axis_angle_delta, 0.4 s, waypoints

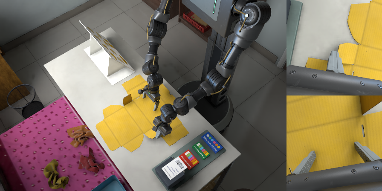R 514 22 17, 25 0 -97, 2 -100 0, 110. L 611 252 44, 38 2 -93, 1 -100 -2, 0. Base. Camera 962 821 1522, -25 -48 -84, -83 55 -7

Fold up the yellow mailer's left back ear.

right position: -0.1 -0.1 -0.8; rotation: -0.24 0.44 0.86 0.6; gripper: 11.0
left position: 0.1 1.0 -2.1; rotation: -0.78 0.18 -0.59 0.6; gripper: 0.3
base: 0.0 0.0 0.0
